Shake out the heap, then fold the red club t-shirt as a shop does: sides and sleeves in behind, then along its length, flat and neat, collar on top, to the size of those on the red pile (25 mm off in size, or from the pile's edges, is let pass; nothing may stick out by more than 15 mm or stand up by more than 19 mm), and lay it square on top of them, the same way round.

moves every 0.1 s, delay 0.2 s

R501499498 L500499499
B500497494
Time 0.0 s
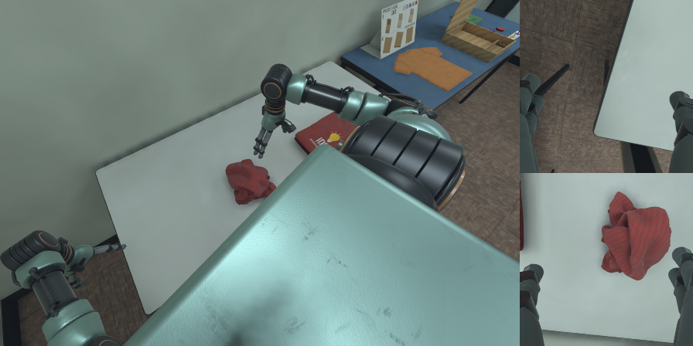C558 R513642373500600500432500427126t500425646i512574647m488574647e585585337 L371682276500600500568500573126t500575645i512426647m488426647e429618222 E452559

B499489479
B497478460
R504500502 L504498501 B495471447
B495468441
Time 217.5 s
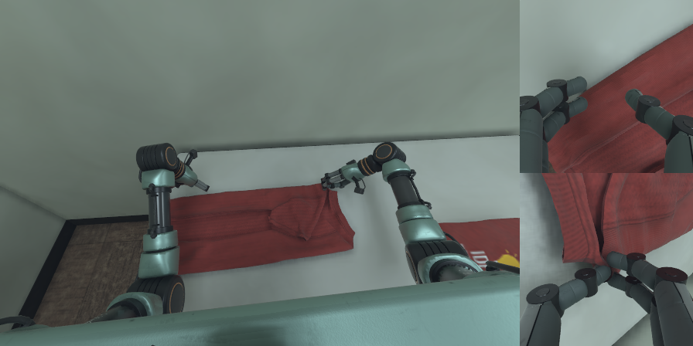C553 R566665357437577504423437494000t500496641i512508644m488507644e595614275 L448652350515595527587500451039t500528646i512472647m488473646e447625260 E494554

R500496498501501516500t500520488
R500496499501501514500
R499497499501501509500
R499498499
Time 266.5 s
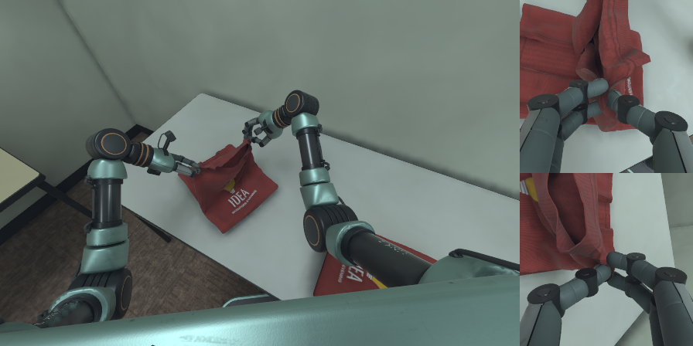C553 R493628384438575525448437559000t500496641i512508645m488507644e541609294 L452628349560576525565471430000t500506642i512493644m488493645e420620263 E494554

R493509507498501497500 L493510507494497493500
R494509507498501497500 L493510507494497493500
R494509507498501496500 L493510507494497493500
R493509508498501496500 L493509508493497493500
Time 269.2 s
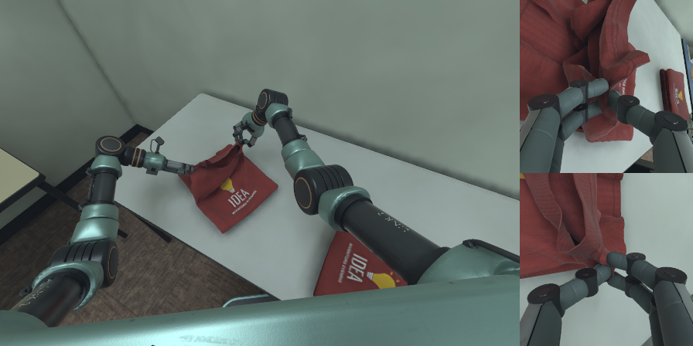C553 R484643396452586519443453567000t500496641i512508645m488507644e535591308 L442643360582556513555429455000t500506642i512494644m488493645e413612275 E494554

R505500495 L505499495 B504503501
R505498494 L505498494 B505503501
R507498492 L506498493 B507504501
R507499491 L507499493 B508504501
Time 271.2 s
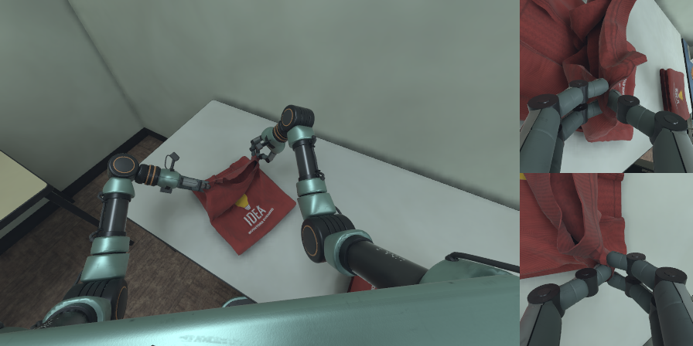C553 R501643377452586520444453568000t500496641i512508645m488507644e541613289 L458643342582556511554430454000t500506642i512494644m488493645e420622257 E494554

R513500485500501500500 L512499486 B515509503
R513499485 L512499485 B515509503
R514499484 L513499484500501500500 B516509502
R513499484 L513499485 B516509502
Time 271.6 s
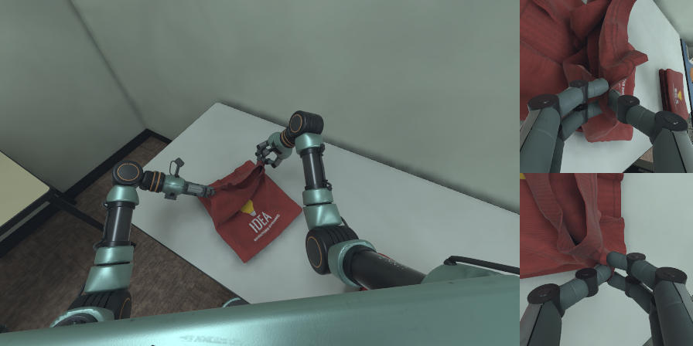C553 R506643371452586520445453569000t500496641i512508645m488507644e543617283 L463643336583555510553429454000t500506642i512494644m488493645e422624252 E494554

R514499485 L513499486 B516509503
R513499485500501500500 L513499486 B515509503
R513499483 L513499484500501500500 B516509503
R513499483 L513499484 B516509502
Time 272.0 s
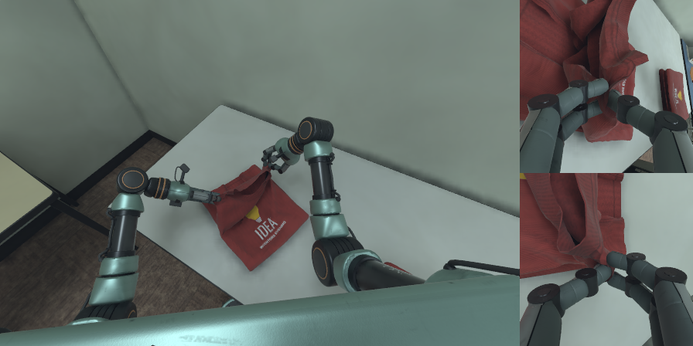C553 R511643365452586520445453569000t500496641i512508645m488507644e546620279 L467643331583555510553429453000t500506642i512494644m488493645e425626248 E494554

R513499485 L512500485 B515508502
R513500486 L512499486 B515508502
R513499485 L512499486500501500500 B515508503
R513499485500501500500 L512499486 B515509503
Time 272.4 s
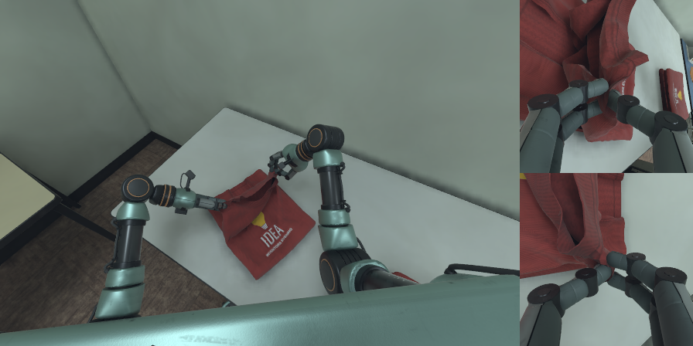C553 R517643358453586521445453569000t500496641i512508645m488507644e551623273 L473643324583555509553429453000t500506642i512494644m488493645e430628242 E494554

R511499485 L511499487 B514509503
R511499486 L510499486 B514508502
R511499486 L510499486 B514507502
R511499487 L511499487500501500500 B513507502
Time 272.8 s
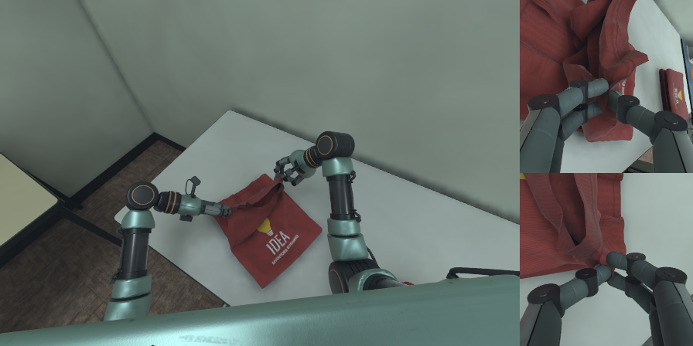C553 R522643353453586521446453570000t500496641i512508645m488507644e555626268 L478643319583555508552429453000t500506642i512494644m488493645e435629237 E494554

R511500487 L511499488 B512507502
R509500488500501500500 L509499489 B512507502
R509499488 L508499488 B512507502
R508498489 L508499489 B511507502
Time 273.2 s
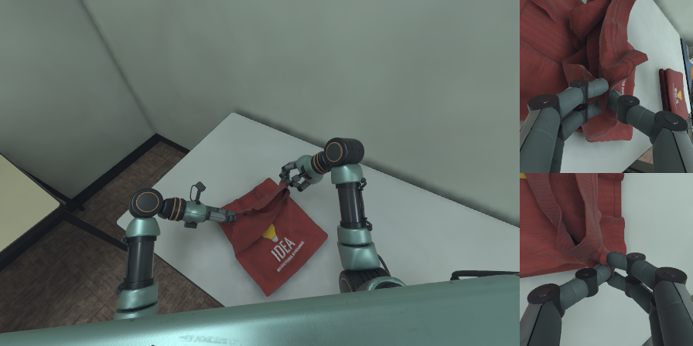C553 R526643347453586521446453570000t500496641i512508645m488507644e560627264 L482643314583555508552429452000t500506642i512494644m488493645e439629232 E494554

R508499490 L508500490 B510506501
R507499490 L507499491 B509505501
R508500490 L507499491500501500500 B509505501
R506499491 L507499492 B508504502
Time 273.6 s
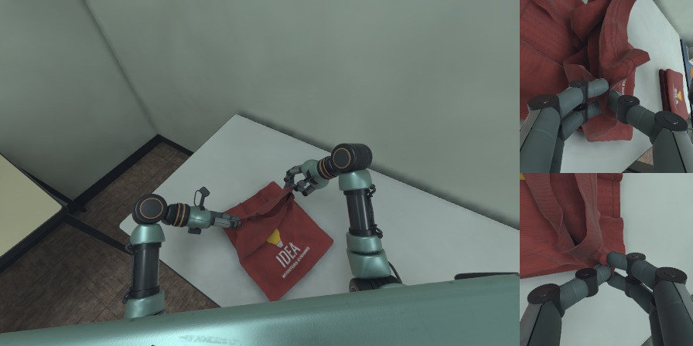C553 R529643343453586522446453570000t500496641i512508645m488507644e566628260 L485643310583555508552429452000t500506642i512494644m488493645e445629229 E494554

R506499492 L506499492 B507504502
R505499493 L505499493 B507504501
R505499494 L504499494 B506503501
R504499494500501500500 L503500495 B505503501
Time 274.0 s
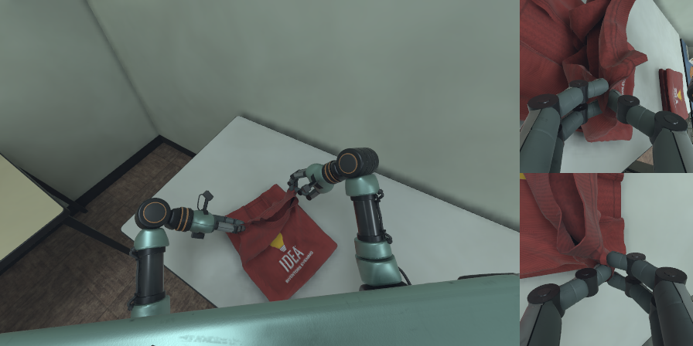C553 R532643340453586522446453570000t500496641i512508645m488507644e570628257 L488643307583555507551429452000t500506642i512494644m488493645e449629226 E494554

R503499495 L503500495 B504502501
R503499495 L503499495 B503502500
B502501500
R501499498 L501499498 B502501500
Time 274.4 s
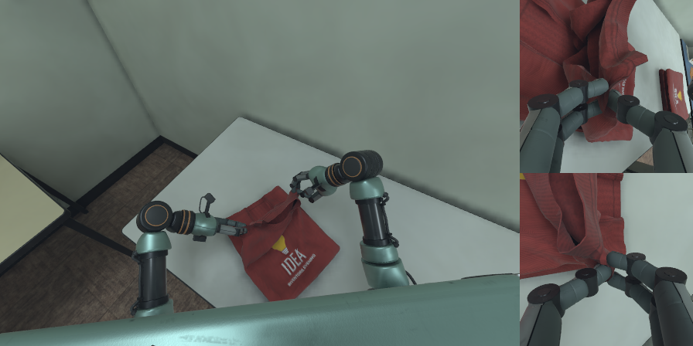C553 R533643338453586522447453571000t500496641i512508645m488507644e573628255 L489643306583555507551429452000t500506642i512494644m488493645e451628225 E494554

R500499498
hold
hold
hold
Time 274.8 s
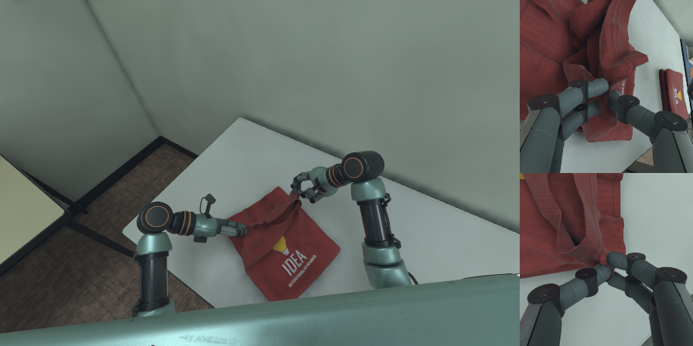C553 R534643338453586522447453571000t500496641i512508645m488507644e574628255 L489643305583555507551429452000t500506642i512494644m488493645e452628224 E494554

hold
hold
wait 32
R497502503499500498500 L497502503499499501500
R493504507498500497500 L493504507498498502500
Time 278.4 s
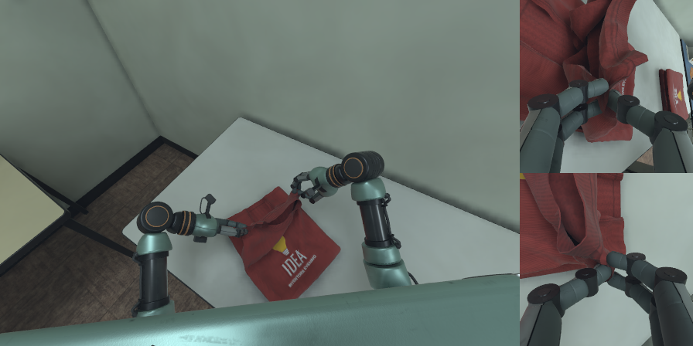C553 R534643338453586522447453571000t500496641i512508645m488507644e574628255 L489643305583555507551429452000t500506642i512494644m488493645e452628224 E494554

R491505509497501497500 L491506509497498502500
R491506509496501496500 L491506508497498502500
R492505509497500496500 L492506508498497502500
R492505508497500496500 L493506508498497502500
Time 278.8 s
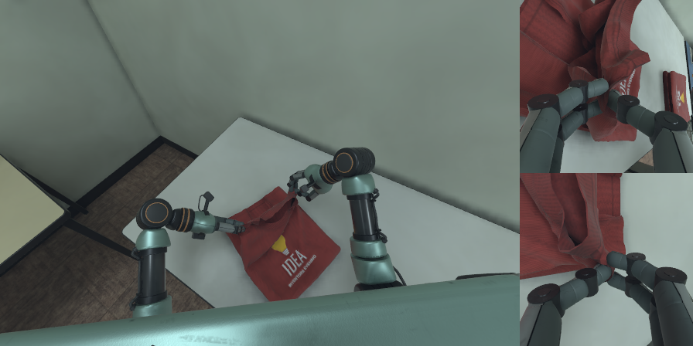C553 R531645341457588519446458573000t500496641i512508645m488507644e567628258 L487645308581558507554429455000t500506642i512494644m488493645e450629227 E494554

R493505508497501496500 L493506508498498502500
R492505508497501496500 L492505508498498502500
R492506508497500496500 L492505509497498503500
R492506509497500496500 L492506508497497503500
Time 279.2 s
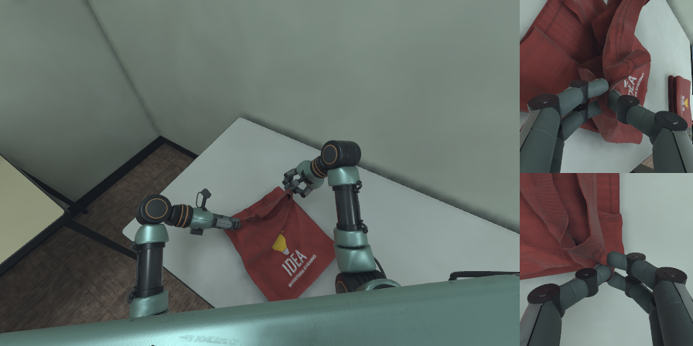C553 R528648345462591515444464575000t500496641i512508645m488507644e558627263 L484648312580560508558429459000t500506642i512494644m488493645e446629230 E494554

R493507509496501496500 L493507508497497502500
R493507507494501495500 L494508506497497502500
R493508507494500494500 L495508506496498503500
R493509507493500494500 L495509507496498503500
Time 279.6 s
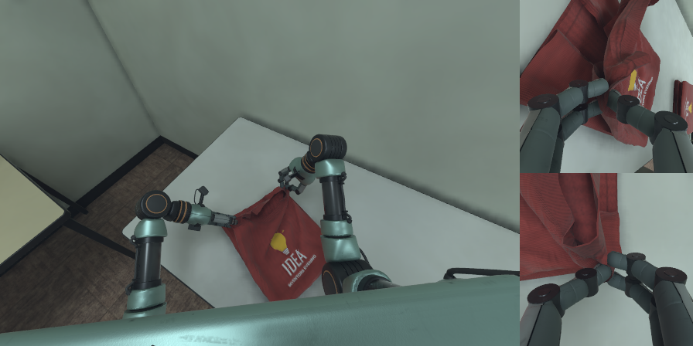C553 R525651348466594511443471577000t500496641i512508645m488507644e551625268 L481651315577563508561429464000t500506642i512494644m488493645e443629233 E494554

R493509508493500494500 L494509507496497503500
R494509508494500494500 L494510507496497503500
R494509507494500494500 L494509506496497502500
R494509506493500494500 L495509506496498502500
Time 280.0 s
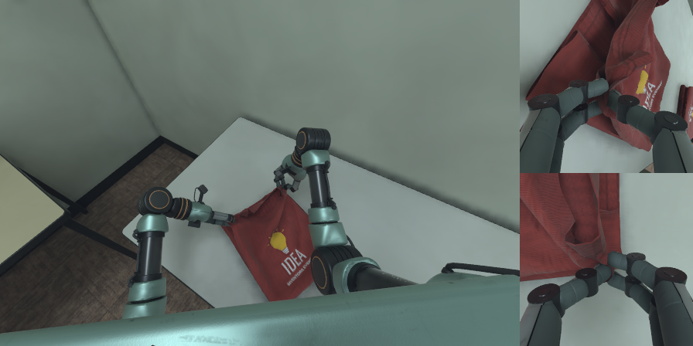C553 R522655352475597500441485579000t500496641i512508645m488507644e545622275 L478655319574567507566430472000t500506642i512494644m488493645e442629236 E494554

R495508505493500493500 L495509505497498503500
R495508504492500493500 L497509504497498502500
R496508504492500493500 L497509502497498502500
R497509504492500493500 L497509502497498502500
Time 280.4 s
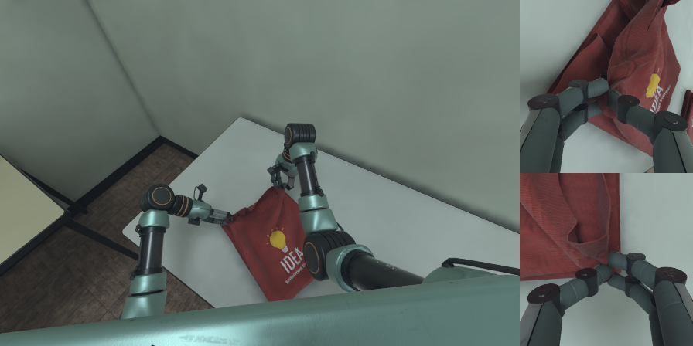C553 R520659354485598490440499580000t500496641i512508645m488507645e541618282 L476660321572570505569431477000t500506642i512494644m488493645e441629239 E494554

R497509504492500493500 L497508503497498502500
R497508504493500493500 L497508503497499502500
R498505502495500495500
hold
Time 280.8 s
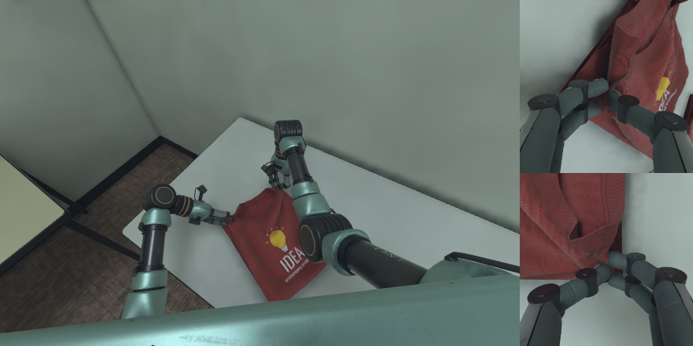C553 R519663356495597477441515579000t500496641i512508645m488507645e538612290 L475664323570571504571432483000t500506642i512494644m488493645e441629241 E494554

hold
hold
hold
L500500500
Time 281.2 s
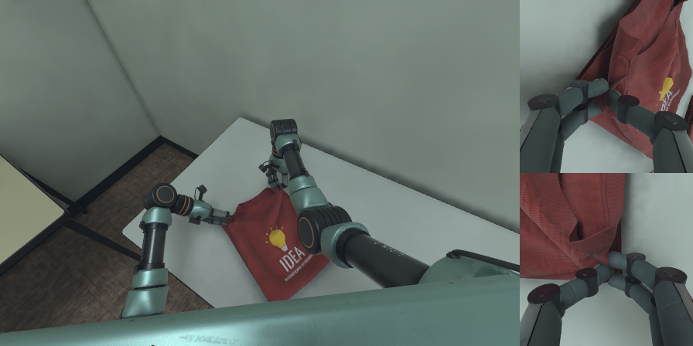C553 R519664356498597474441520579000t500496641i512508645m488507645e537609293 L474664323569572503571432483000t500506642i512494644m488493645e441629242 E494554

hold
hold
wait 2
R500501501 L500501499
R499503502 L500503499t500478487
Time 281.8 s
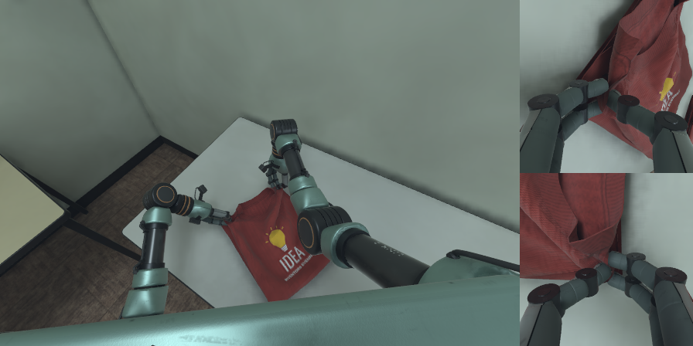C553 R519665356498597474441519579000t500496641i512508645m488507645e537609293 L474665323569572503571432483000t500506642i512494644m488493645e441629242 E494554

R499503503t500513493i500486494m500488494 L499501499t500485492i500512494m500513494
R499501503t500499500i500498499m500499499 L498497499t500499499i500500499m500501499
R499498504t500485504i500510502m500511502 L497494499t500513503i500489502m500489502
R499497505t500487504i500508502m500509502 L497494499t500511503i500490502m500491502
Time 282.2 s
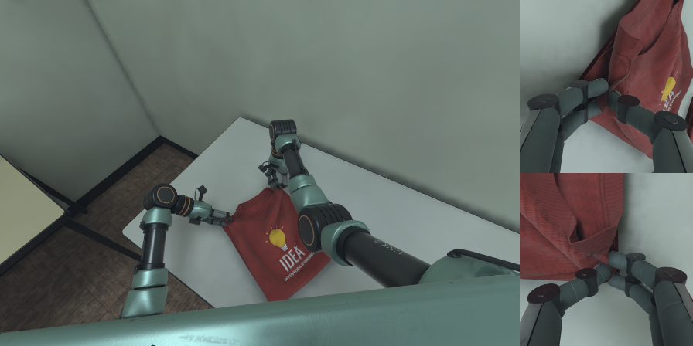C553 R518666357498597474441519579000t500496641i512508645m488507645e538608294 L474666323569572503571432483000t500506642i512494644m488493645e441629242 E494554

R498498507501500501500t500483504i500512502m500513502 L494494499t500516504i500486503m500487502
R497498508502500502500t500493501i500505501m500506501 L491495499t500507501i500493501m500494500
R497498509503500502500t500496500i500504500m500504500 L489496498m500496500
R497498510503500502500t500499500i500502500m500502500 L490496498t500501500i500499500m500498500
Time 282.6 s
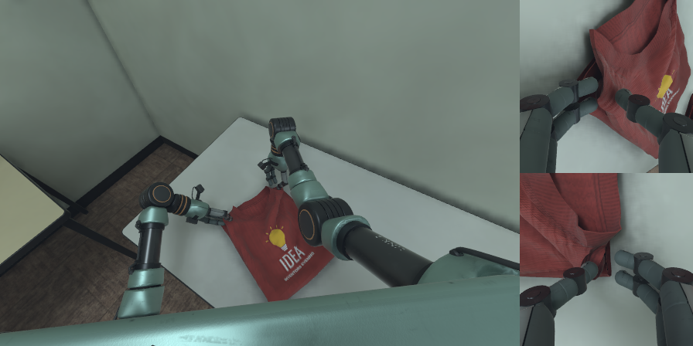C553 R518665360497597475441518579021t500480646i512518647m488518647e538606297 L472663323569572503571432483021t500520646i512482647m488482647e439629242 E494554

R497498510503500502500t500499500 L490496498i500499500
R498497509503500502500t500498500i500502500m500502500 L491495499t500502500i500498500m500498500
R499494506503500502500 L493494499
R500489503504500503500t500498500i500502500m500502500 L496492499t500502500i500498500m500498500
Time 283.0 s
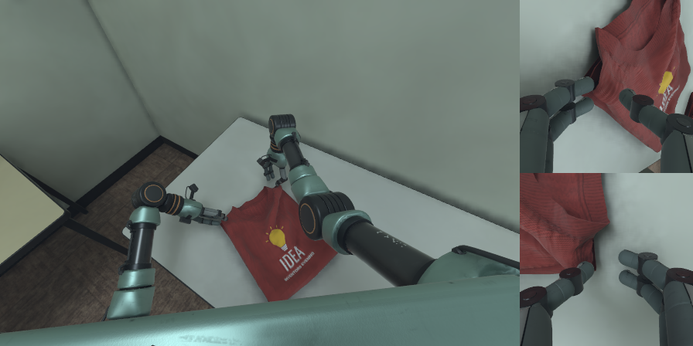C553 R516665365494598479441514579025t500478646i512520647m488521647e538604299 L467662322569572503571432483025t500522646i512480647m488479647e434629242 E494554

R500486501504500503500 L497490499
R500486500504500503500t500498500i500502500m500502500 L497490499t500502500i500498500m500498500
R500486501504500504500 L498490499t500501500
R500487500504500504500t500498500i500502500m500502500 L498490499t500502500i500498500m500498500
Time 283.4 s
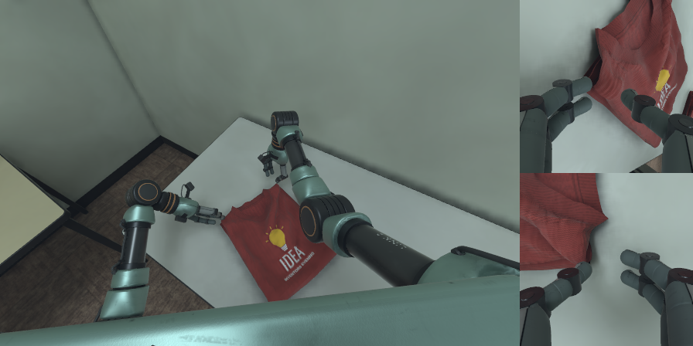C553 R516661366491598484440507580029t500476646i512522647m488523647e539605298 L465659322569572503571432483029t500524646i512477647m488477647e431628242 E494554

R501487500504500503500 L497490499
R500487501504500503500t500498500i500502500m500502500 L497490499t500502500i500498500m500498500
R500487501504500503500t500499500 L498490499
R501487501504500503500 L498490499
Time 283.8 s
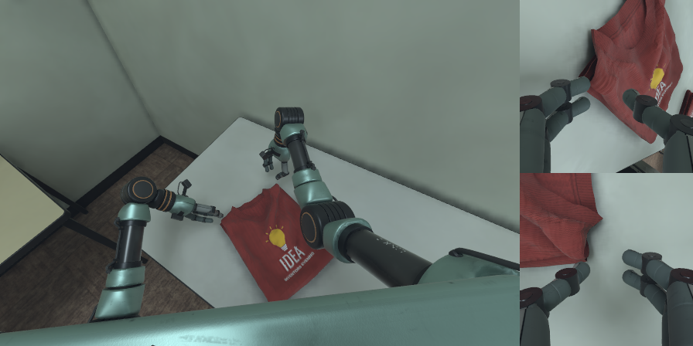C553 R515656367486598489440500580033t500475646i512524647m488524647e539608295 L464656322569572503571432483033t500525646i512476647m488476647e429628242 E494554

R501492500 L499494499
hold
hold
hold
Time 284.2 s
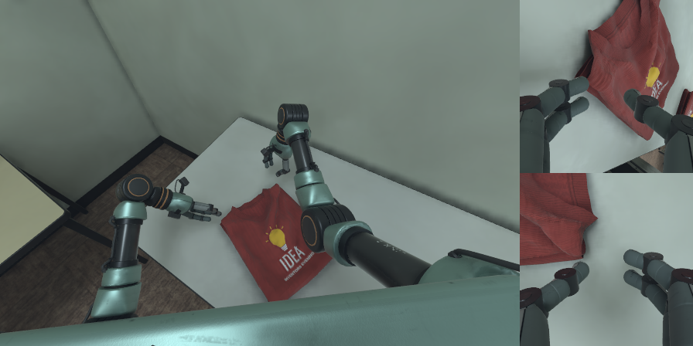C553 R515652368483598494440494580035t500474646i512525647m488526647e539609294 L463652322569572503571432483035t500527646i512474647m488474647e427628243 E494554

hold
R500499499
hold
R500499500
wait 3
B497497501
B489489506
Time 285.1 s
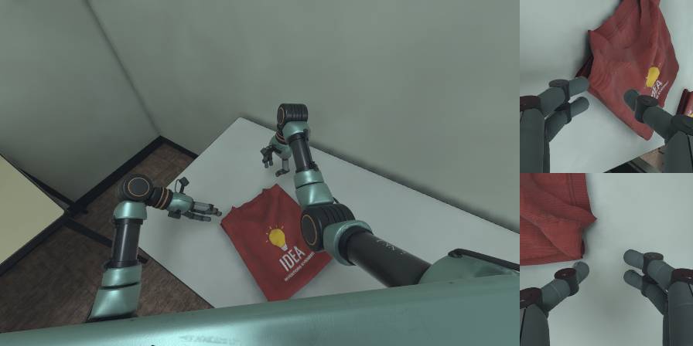C553 R515652368483598494440494580035t500474646i512525647m488526647e539609294 L463652322569572503571432483035t500527646i512474647m488474647e427628243 E494554

B478478512
B468467517
B462461519
B460459520
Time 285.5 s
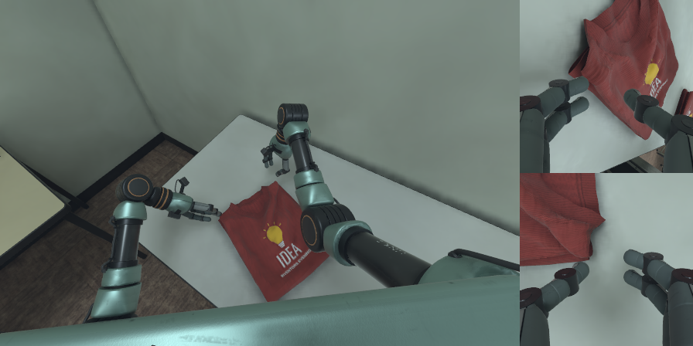C553 R516652367483598494440495580035t500474646i512525647m488526647e541609292 L464653321570572503571432483035t500527646i512474647m488474647e429627241 E494554

B463463519
B470470515
B481481510
B492492504
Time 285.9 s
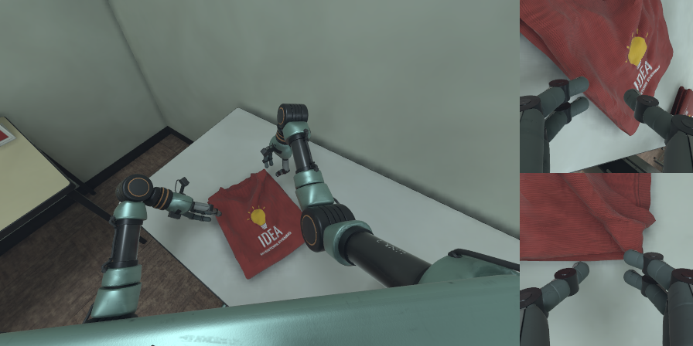C553 R515652369482598494440494580035t500474646i512525647m488526647e537609297 L463652323569572503572432483035t500527646i512474647m488474647e425628246 E494554

hold
hold
hold
hold
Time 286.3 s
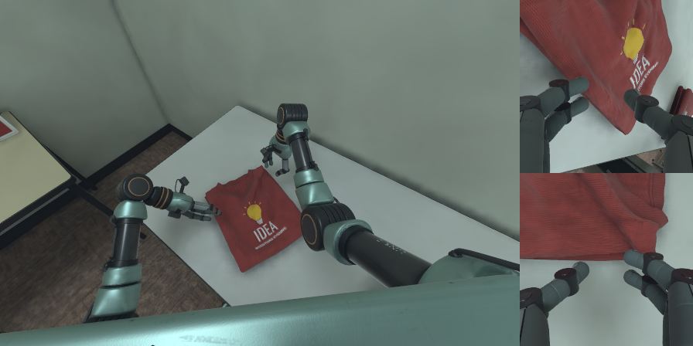C553 R515652369483598494440494580035t500474646i512525647m488526647e539609295 L463652323569572503572432483035t500527646i512474647m488474647e427628243 E494554

hold
hold
hold
hold
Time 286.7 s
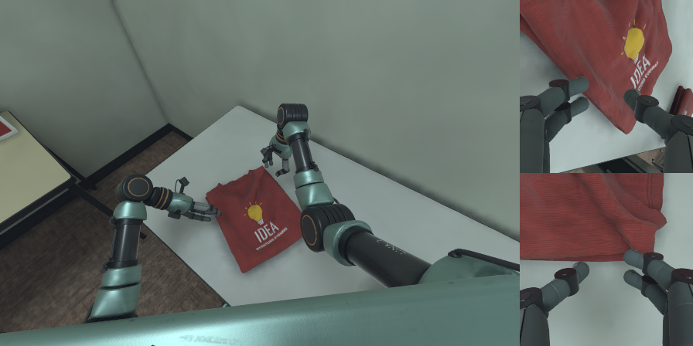C553 R515652368483598494440494580035t500474646i512525647m488526647e539609295 L463652322569572503571432483035t500527646i512474647m488474647e427628243 E494554

hold
L500499499501501500500
R500499499502496500500t500499500 L500499501504506501500
R499500500503492501500i500501500 L499499504507512502500t500501500
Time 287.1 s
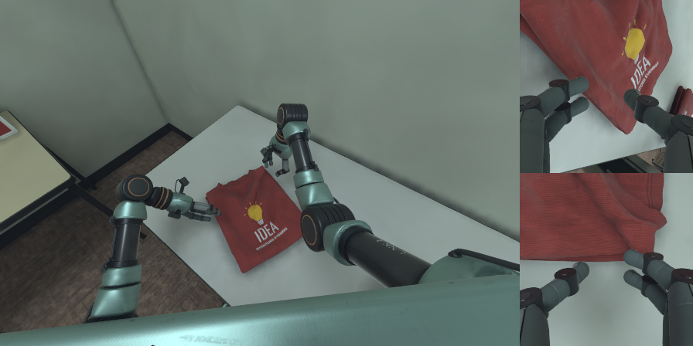C553 R515652368483598494440494580035t500474646i512525647m488526647e539609294 L463652322569572503571432483035t500527646i512474647m488474647e428628243 E494554

R499500501504491501500 L498500505509515503500
R499500502504490501500m500501500 L498500506510516503500i500499500m500499500
R499500502504490501500 L499500505510515503500
R499500501504490500500t500499500 L498499505510515503500
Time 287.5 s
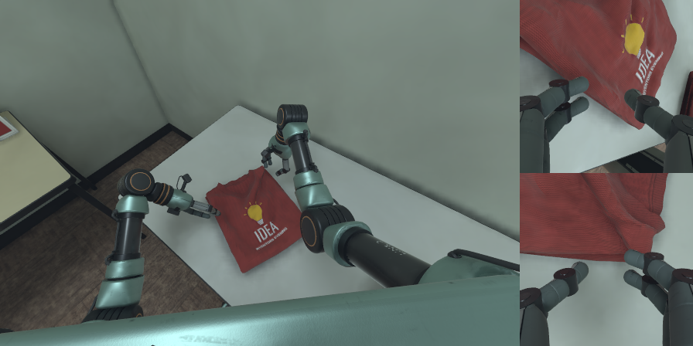C553 R515652369482598497432490573036t500473646i512526647m488526647e539609294 L462653324567574499569437464036t500527646i512474647m488474647e428627246 E494554

R499500500504491500500 L498499504510515503500
R499500501504491501500i500501500m500501500 L498499505510515503500t500501500i500499500m500499500
R499500501504490501500 L498500505510515503500
R499500501504490501500t500499500 L498500506510515503500
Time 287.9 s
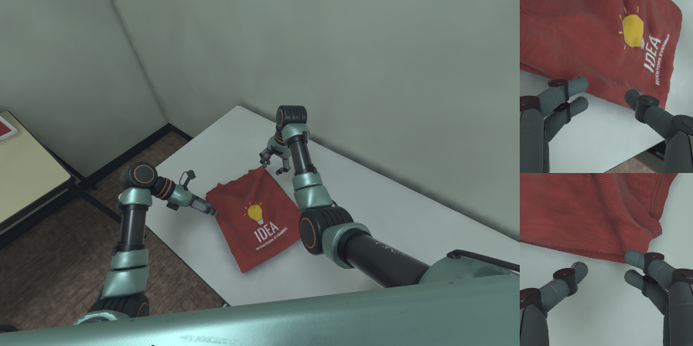C553 R514653370482598499424487563037t500472646i512526647m488526647e539610293 L461653326564576496562445444037t500528646i512474647m488474647e430627251 E494554

R499499501504491501500 L498500505509515503500
R499499501505491501500i500501500m500501500 L499499504509516503500t500501500i500499500m500499500
R499500501505490501500 L499499505510515503500
R499500501504490500500t500499500 L498500505510515503500
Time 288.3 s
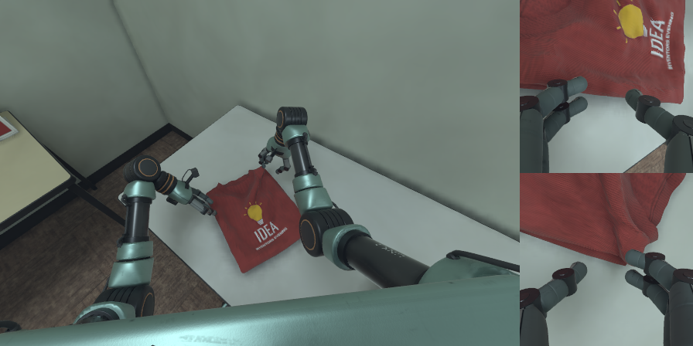C553 R514653371481598503415482550039t500471646i512527647m488527647e539610292 L460653329560580493548458423039t500528646i512473647m488473647e432626255 E494554

R499500501504490500500 L498499505510515503500
R499500501504491501500i500501500m500501500 L498499505510515503500t500501500i500499500m500499500
R499500501504491501500 L498500505510515503500
R500499502504490501500 L498500504510516503500m500499500
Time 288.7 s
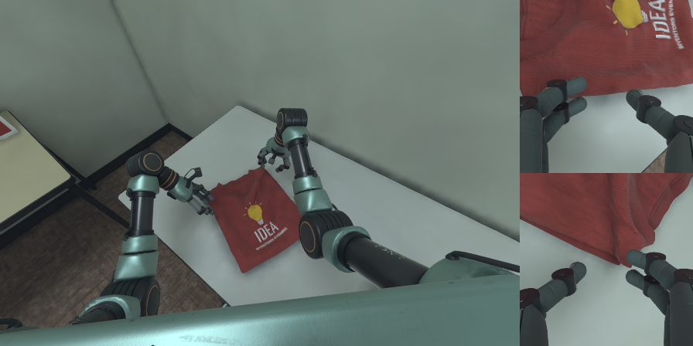C553 R513653372480598505410479538040t500471646i512528647m488528647e538611291 L459653331555583492533469411040t500529646i512472647m488472647e434625259 E494554

R499500501504490501500 L499499504509515503500
R499500501504491501500t500499500i500501500m500501500 L499499505509515503500t500501500i500499500m500499500
R499500501504491500500 L498500505510515503500
R499499502504490500500 L498500505510516503500m500499500
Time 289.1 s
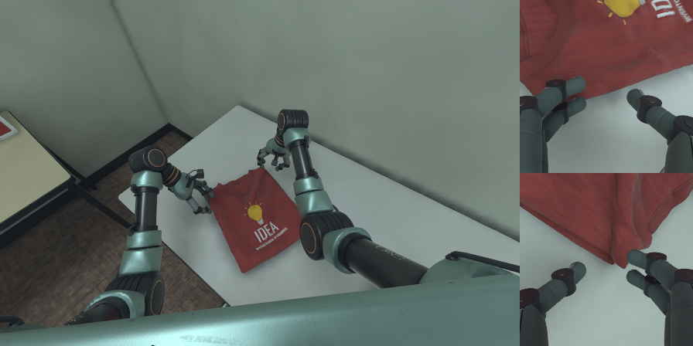C553 R512654372477597508405476522041t500470646i512528647m488529647e539611291 L458654333549587492510485402042t500530646i512471647m488471647e436624261 E494554

R499500501504490501500 L498499504510515503500
R499500501504491501500t500499500i500501500m500501500 L498499504510515503500i500499500m500499500
R500500501504491501500 L498500504510515503500
R499500502504491501500 L499499505510515502500t500501500
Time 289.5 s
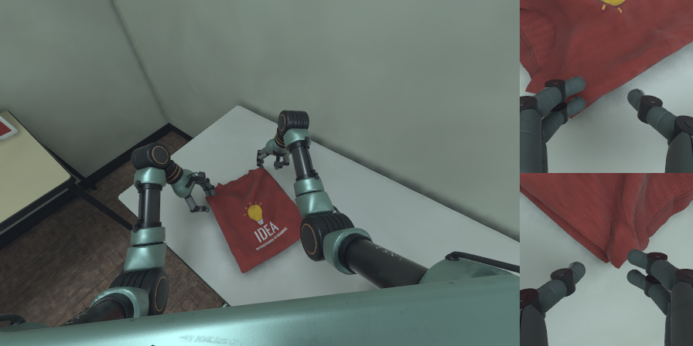C553 R512654374475596510404474507043t500470646i512529647m488529647e539612290 L457654336544590494488499401043t500531646i512471647m488470647e438624263 E494554

R500500502504490501500 L499499505510515503500
R499500501504490500500 L498500505509515503500
R499499501505490500500 L498500504509515503500
R499500501505491501500t500499500i500501500m500501500 L498500504510515503500t500501500i500499500m500499500
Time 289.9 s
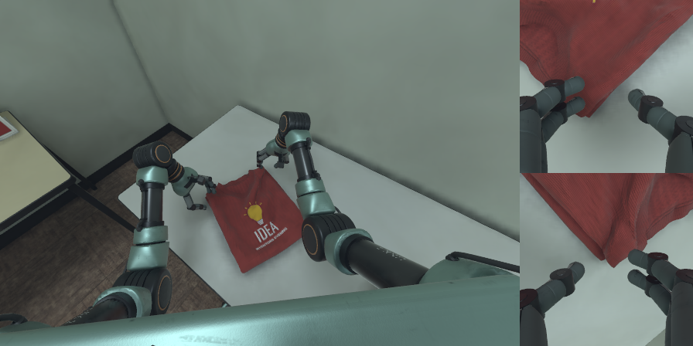C553 R511654375473595512404473492044t500469646i512530647m488530647e540612290 L457654338540592498467512407044t500531646i512470647m488470647e440624263 E494554

R499500501504491501500 L498500504510516503500
R499500501504490501500i500502500m500502500 L498500504510516503500t500501500i500498500
R499500501504490501500t500499500 L498500504510515503500m500499500
R499500501504490501500t500499500 L498500504510515503500t500501500m500499500
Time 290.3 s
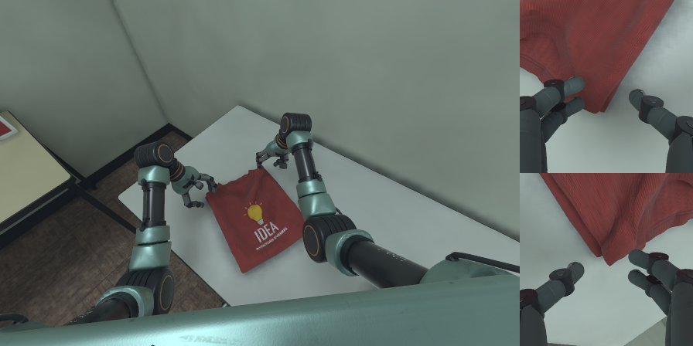C553 R511655376470594514406474478045t500468646i512530647m488530647e541613290 L455655341536593502446522419046t500532646i512469647m488469647e441624264 E494554

R499500501504490501500 L498499504510515503500
R499501501504491500500 L498500505509515503500m500499500
R499507500501492498500 L500507504504511503500
R498514498499493495500 L503514503498508504500
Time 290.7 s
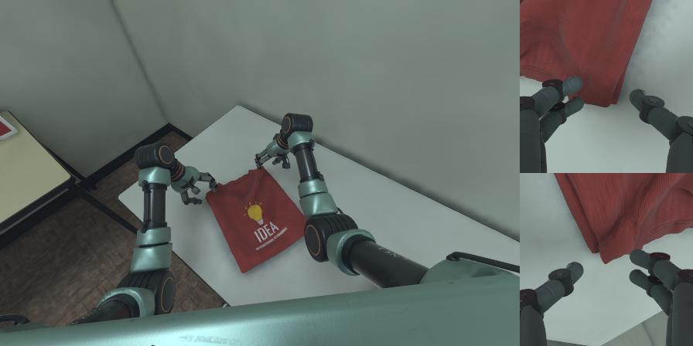C553 R510655377467593515411474463047t500467646i512532647m488532647e542613290 L454655343533594508429530436047t500533646i512468647m488469647e442624263 E494554

R498517498498493494500 L504518503495506505500
R497518497497493494500 L504518503495506506500
R497517497497493494500 L503518502496505506500
R497517497497494494500 L503517502496505505500
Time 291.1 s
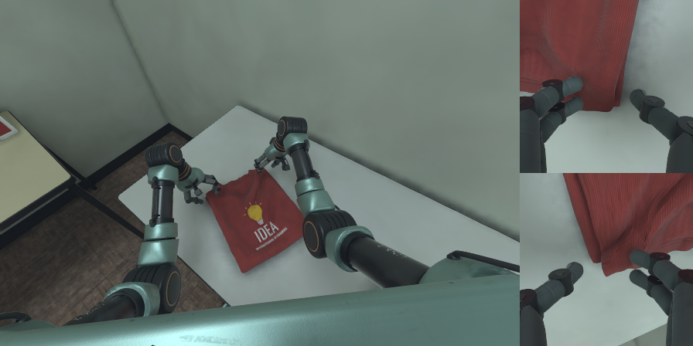C553 R509661376472595510414479454047t500467646i512532647m488532647e541611291 L455661344528596501420524445048t500533646i512468647m488468647e445623265 E494554

R499510498499496496500 L502510501497503503500
L501503500499501502500
R501499499500500500500
hold
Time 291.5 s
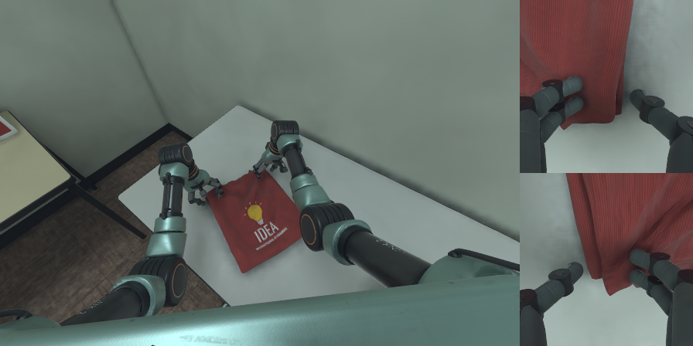C553 R508667375478597505416484448047t500467646i512532647m488532647e539608294 L456667345522597495416517448048t500533646i512468647m488468647e448621269 E494554

hold
R500499499
hold
R500500499 L501500499
R499502499 L501502499
R499503499 L501503499
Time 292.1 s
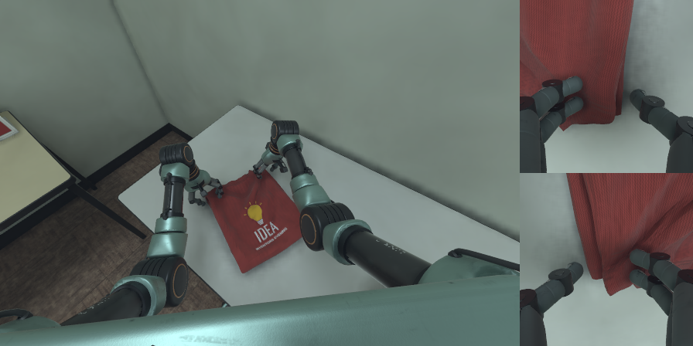C553 R508667375478597505416483448047t500467646i512532647m488532647e539608294 L456667345522597495416516448048t500533646i512468647m488468647e448621269 E494554

R499502499 L501503499
R500502499 L501502499
R500503499 L501502498
R500503499 L501503498
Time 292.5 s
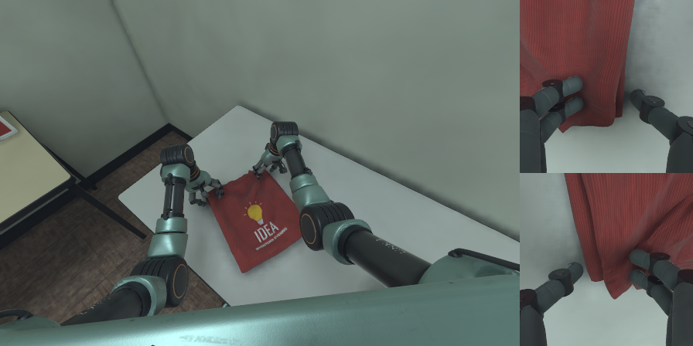C553 R508668375478597505416483448047t500467646i512532647m488532647e539608295 L456668345522597495416516448048t500533646i512468647m488468647e449621269 E494554

R499503499 L501503499
R499502499 L501502499
R499503499i500501499 L501502499
L501503499
